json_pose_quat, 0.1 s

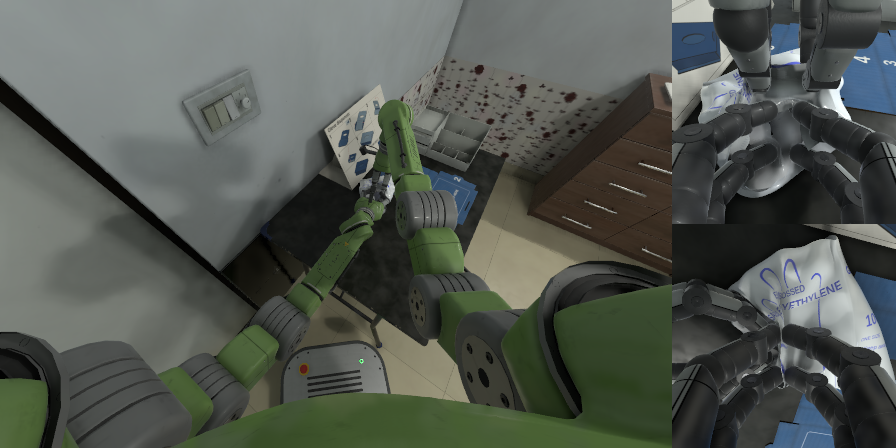R 656 -237 826, 0 0 -100, 89 -46 0, 0, tips 18 -8 149, 18 6 147, -18 7 148, -18 -8 149. L 630 -221 783, 79 -46 -41, -51 -86 0, 10, tips 18 13 146, 18 -13 146, -18 -12 146, -18 12 146. Base. Head -7 56. Camera 104 -10 1425, 55 -6 -83, -12 -99 0
{"right": {"position": [0.656, -0.237, 0.826], "rotation": [0.001, 0.856, 0.517, 0.000], "gripper": 0.000, "thumb": [0.018, -0.008, 0.149], "index": [0.018, 0.006, 0.147], "middle": [-0.018, 0.007, 0.148], "ring": [-0.018, -0.008, 0.149]}, "left": {"position": [0.630, -0.221, 0.783], "rotation": [0.143, 0.810, -0.219, 0.526], "gripper": 0.010, "thumb": [0.018, 0.013, 0.146], "index": [0.018, -0.013, 0.146], "middle": [-0.018, -0.012, 0.146], "ring": [-0.018, 0.012, 0.146]}, "base": [0.000, 0.000, 0.000], "head": [-0.118, 0.979]}

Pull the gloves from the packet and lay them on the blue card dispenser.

{"right": {"rotation": [0.001, 0.856, 0.518, -0.001], "thumb": [0.018, 0.023, 0.130], "index": [0.018, -0.030, 0.122], "middle": [-0.018, -0.031, 0.122], "ring": [-0.018, 0.032, 0.121]}, "left": {"position": [0.631, -0.220, 0.783], "gripper": 0.030, "thumb": [0.018, 0.023, 0.147], "index": [0.018, -0.023, 0.146], "middle": [-0.018, -0.028, 0.146], "ring": [-0.018, 0.028, 0.146]}, "head": [-0.116, 0.979]}
